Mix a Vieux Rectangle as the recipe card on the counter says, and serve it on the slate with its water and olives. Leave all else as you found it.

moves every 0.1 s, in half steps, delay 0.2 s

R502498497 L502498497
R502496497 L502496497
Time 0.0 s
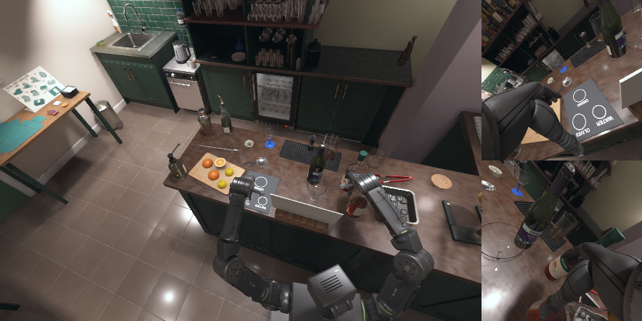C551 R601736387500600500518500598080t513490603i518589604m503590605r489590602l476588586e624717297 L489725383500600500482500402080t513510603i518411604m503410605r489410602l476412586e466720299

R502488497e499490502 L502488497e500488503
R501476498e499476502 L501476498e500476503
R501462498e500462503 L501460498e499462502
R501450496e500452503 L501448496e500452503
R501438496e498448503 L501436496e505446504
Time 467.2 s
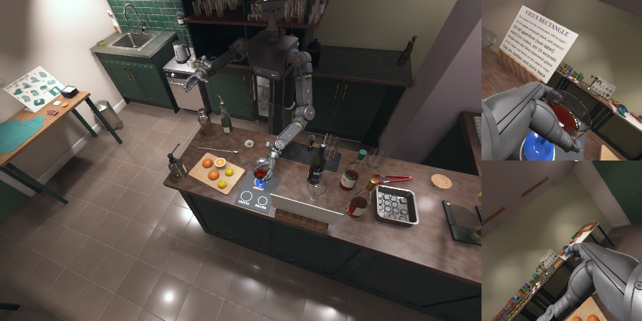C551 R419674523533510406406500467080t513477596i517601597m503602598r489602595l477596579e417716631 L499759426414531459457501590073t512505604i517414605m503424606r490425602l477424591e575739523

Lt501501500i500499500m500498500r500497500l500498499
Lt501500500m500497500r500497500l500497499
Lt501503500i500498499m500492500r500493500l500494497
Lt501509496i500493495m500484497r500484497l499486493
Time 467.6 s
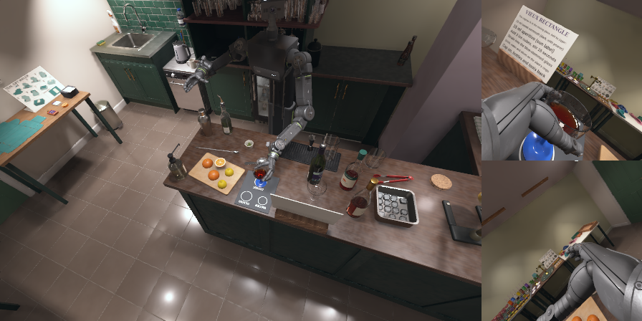C551 R419674523533510406406500467080t513477596i517601597m503602598r489602595l477596579e417716631 L499759426414530459457501590080t512509603i518409604m503422606r490423602l477423591e575739523

Lt502515492i500486490m500481493r500481495l500483490
Lt497512493i500485488r500484494
Lt500504497i500493493
Li500501500l499496497
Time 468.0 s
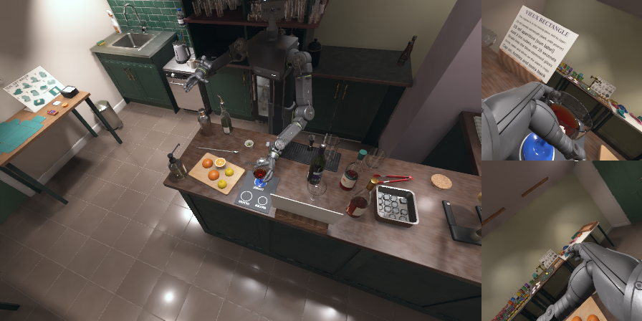C551 R419674523533510406406500467080t513477596i517601597m503602598r489602595l477596579e417716631 L499759426414530459457501590080t513520599i517400599m503404602r490406599l477409583e575739523

Li500505505
Lt500499501
Ll500499499
hold
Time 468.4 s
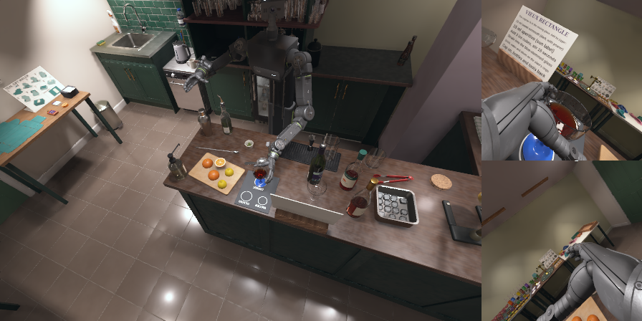C551 R419674523533510406406500467080t513477596i517601597m503602598r489602595l477596579e417716631 L499759426414530459457501590080t513521597i517399597m503400599r489400596l476404579e575739523

L505498504
L514494508
L529488514
L548480522
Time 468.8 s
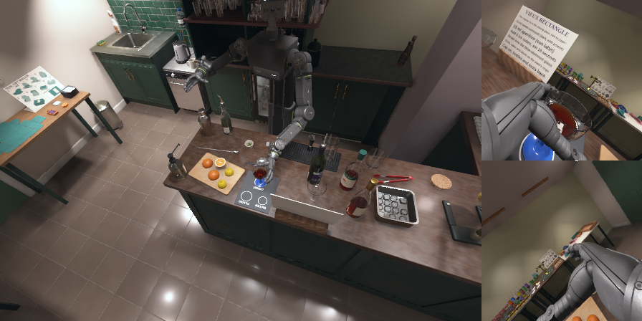C551 R419674523533510406406500467080t513477596i517601597m503602598r489602595l477596579e417716631 L499758426414530459457501590080t512521598i517400598m503400599r489400596l476404580e575740523

L564472531t500502498i500498498m500498498r500498499l500497497
L571468542501502498500t499505496i500495496m500495496r500495497l499496496
L567468551501506496500t500504497e599478513
L544470569499516484500e601462504
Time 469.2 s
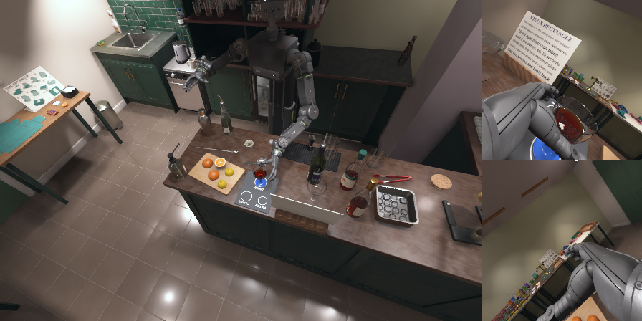C551 R419674523533510406406500467080t513477596i517601597m503602598r489602595l477596579e417716631 L507755430414531459457501590080t512522597i517400598m503399598r489399595l477404579e587739525

L519478590499526474500t501501499r500499499l499496497e598448494
L492492613500536463500e588438485
L473506629500544456500e572432476
L456520636501550451500
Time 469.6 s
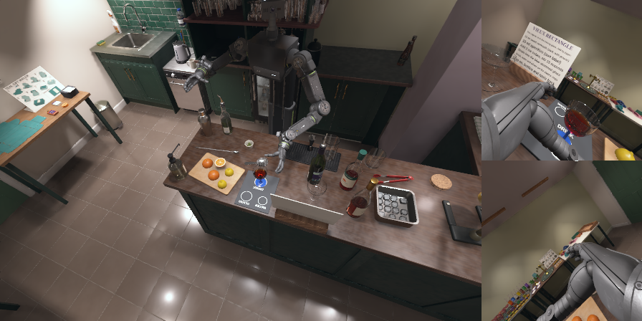C551 R419674523533510406406500467080t513477596i517601597m503602598r489602595l477596579e417716631 L514751442414539466466505594080t513526594i517396594m503395596r489395593l476401577e604732525

L445532638500554448500l500499499
L437540635500554448500
L435546631500554448500
L432546628502554450500
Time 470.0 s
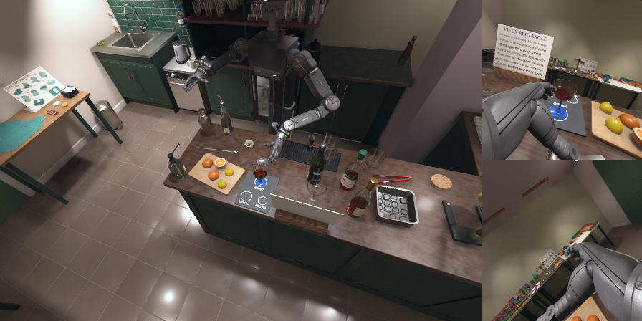C551 R419674523533510406406500467080t513477596i517601597m503602598r489602595l477596579e417716631 L507755465422562489495511599080t513526594i517395594m503395596r489395593l475399575e609724521

L431546623502554450500e445494460
L434540615502552452500e435498460
L442532604500548456500
L458522581500538466500
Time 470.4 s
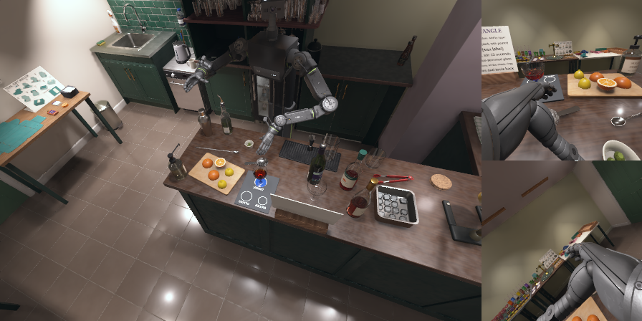C551 R419674522533510406406500467080t513477596i517601597m503602598r489602595l477596579e417716631 L497764486443581509527508596080t513526594i517395594m503395595r489395593l475399575e602723515

L472512556499526477500
L486504532499516487500
hold
hold
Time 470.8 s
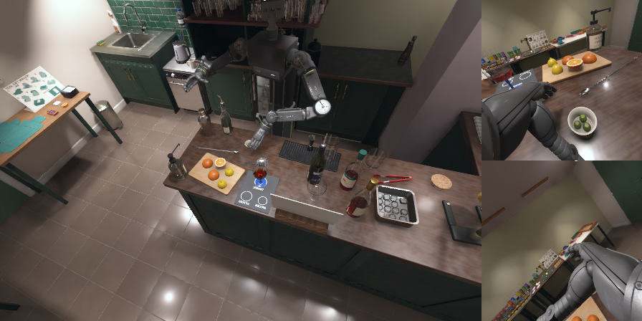C551 R419674523533510406406500467080t513477596i517601597m503602598r489602595l477596579e417716631 L490768499462591519546501589080t513526594i517395594m503395595r489395593l475399575e594724512

hold
hold
hold
hold
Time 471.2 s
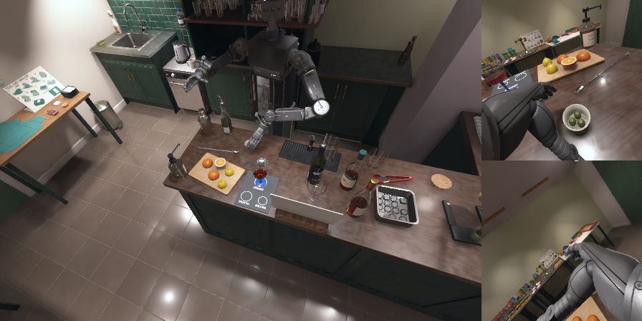C551 R419674523533510406406500467080t513477596i517601597m503602598r489602595l477596579e417716631 L490768500464591520548500588080t513526594i517395594m503395595r489395593l475399575e593724512

L500500500
hold
hold
hold
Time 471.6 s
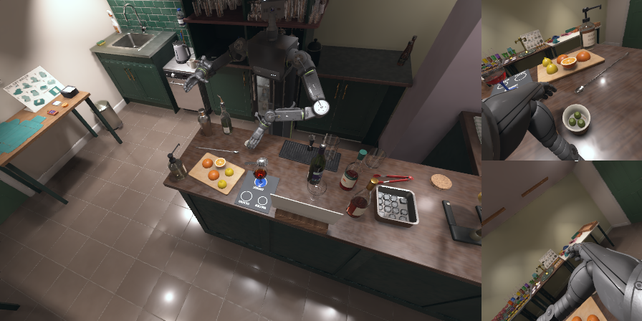C551 R419674523533510406406500467080t513477596i517601597m503602598r489602595l477596579e417716631 L490768500464591520548500588080t513526594i517395594m503395595r489395593l475399575e593724512

hold
Lt500498502i501502502m500501501r500501500
Lt501494505i501507506m501505504r500520506l501507506
Lt502490507i502512508m502510507r500554497l503534515
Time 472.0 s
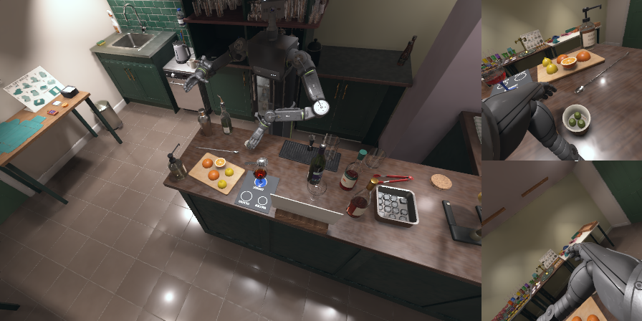C551 R419674523533510406406500467080t513477596i517601597m503602598r489602595l477596579e417716631 L490768500464591520548500588080t513526594i518396594m503395596r489395593l475399575e593724512

Lt500488507i502513508m502513508r501565476l506561500
Lt501490505m501511506r502548461l506559472
Lt499494502l503535464
Lt499497501i500502501r501504483
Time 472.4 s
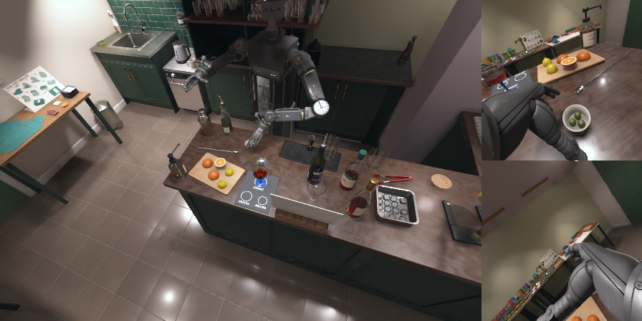C551 R419674523533510406406500467080t513477596i517601597m503602598r489602595l477596579e417716631 L490768500464591520548500588080t514515602i520408603m505406603r490456582l480447585e593724512

Ll500500491
Lr501500496l501500496
Ll500499498
L499500502t500496501i500503501m500504500l501500498
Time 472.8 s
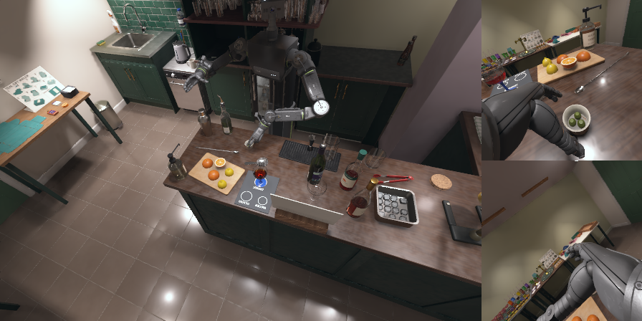C551 R419674523533510406406500467080t513477596i517601597m503602598r489602595l477596579e417716631 L490768500464591520548500588080t513511603i520411604m505410605r491466557l481468552e593724512

L496508502500498500500t500492502i500502500m500502500r500500499
L492518501t500488503i500504501m500504501r500500498l501500498
L486530502t500498500i500501500m500501500r499500500l500499500
L482538504t500503499m500501500l500500501
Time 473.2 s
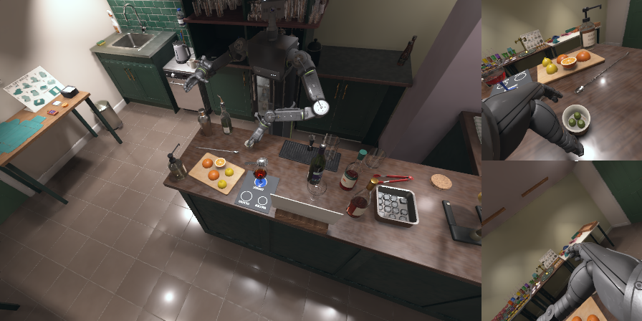C551 R419674523533510406406500467080t513477596i517601597m503602598r489602595l477596579e417716631 L489769500464591520548500588080t513506604i520414605m505413605r492466555l482467550e592725512

L483542507501500498500r500500501l500500501
L484538508t500498500i500504500m500503500
L489532509t500494500i500506500m500505500
L491526509i500506500
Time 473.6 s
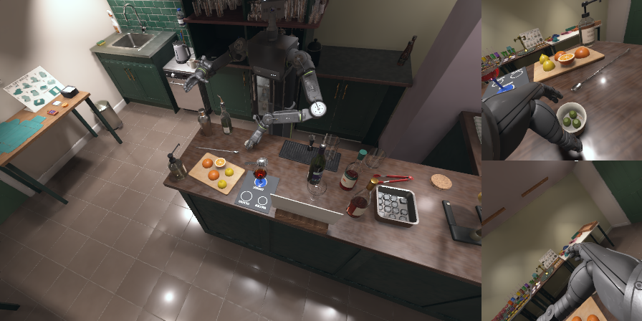C551 R419674523533510406406500467080t513477596i517601597m503602598r489602595l477596579e417716631 L486776501464591520548500588079t513506604i520414605m505414605r492466556l482467550e589728514

Lt500495500i500505500m500505500
Lt500495500i500506500m500505500
L502502501t500494500i500506500m500505500
L502500501t500495500i500506500m500505500
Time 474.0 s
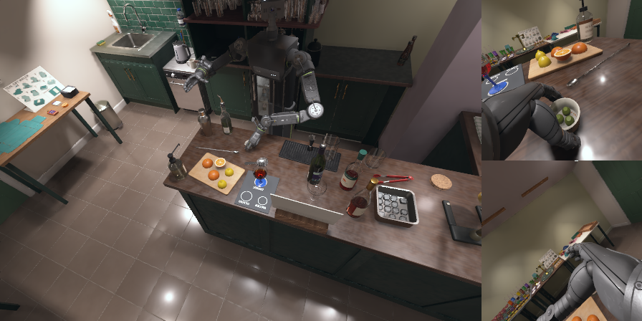C551 R419674523533510406406500467080t513477596i517601597m503602598r489602595l477596579e417716631 L485780502465591520548499588065t513499604i520422605m505420605r492466556l482467550e587730515

Lt500495500i500506500m500505500
Lt500495500i500506500m500505500
Li500501500m500505500
Lt500496500i500499500m500505500
